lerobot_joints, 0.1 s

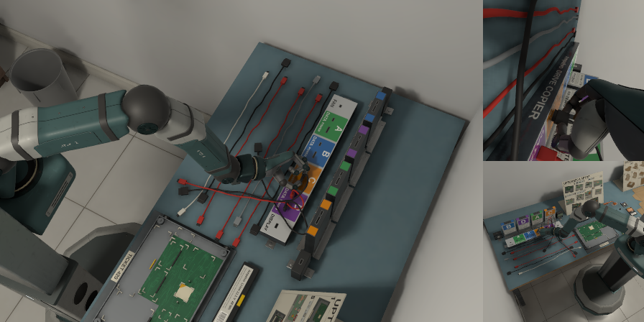R joints 58 77 88 -52 -65, 395 -586 48, -12 -84 -54, 98 -20 9, 8, tips 14 31 107, 18 61 108, 6 45 63. Torso joints 769. Base. Camera -211 -755 1431, 39 23 -89, 38 -92 -7
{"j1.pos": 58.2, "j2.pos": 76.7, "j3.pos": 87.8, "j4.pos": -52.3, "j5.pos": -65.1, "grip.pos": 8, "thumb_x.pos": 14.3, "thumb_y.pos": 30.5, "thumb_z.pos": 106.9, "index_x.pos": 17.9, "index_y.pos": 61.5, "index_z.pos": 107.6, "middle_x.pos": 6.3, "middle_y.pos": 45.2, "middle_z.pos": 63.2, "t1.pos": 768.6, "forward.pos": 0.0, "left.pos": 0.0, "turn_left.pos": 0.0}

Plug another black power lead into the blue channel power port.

{"j1.pos": 58.2, "j2.pos": 77.7, "j3.pos": 87.0, "j4.pos": -52.2, "j5.pos": -65.1, "grip.pos": 0, "thumb_x.pos": 20.3, "thumb_y.pos": 53.4, "thumb_z.pos": 92.9, "index_x.pos": 22.9, "index_y.pos": 38.4, "index_z.pos": 93.6, "middle_x.pos": 6.3, "middle_y.pos": 45.2, "middle_z.pos": 63.9, "t1.pos": 767.9, "forward.pos": 0.0, "left.pos": 0.0, "turn_left.pos": 0.0}
